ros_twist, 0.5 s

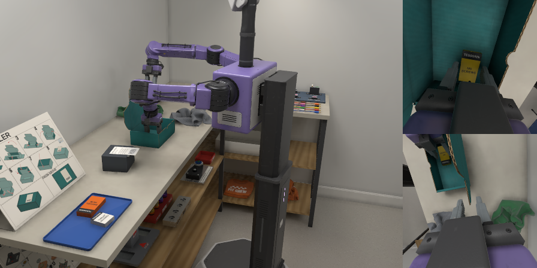R 648 -137 223, -8 33 -94, 98 20 -2, 30. L 507 48 36, 3 -17 -98, -98 -20 0, 53. Base. Camera -544 1547 768, 43 -82 -37, -88 -47 1

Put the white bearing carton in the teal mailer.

right_twist: {linear: {x: 0.000, y: -0.001, z: 0.000}, angular: {x: 0.00, y: 0.00, z: 0.00}}
right_gripper: {position: 0.030}
left_twist: {linear: {x: -0.024, y: 0.064, z: 0.104}, angular: {x: 0.01, y: 0.01, z: 0.15}}
left_gripper: {position: 0.061}
cmd_vel: {linear: {x: 0.000, y: 0.000}, angular: {z: 0.000}}
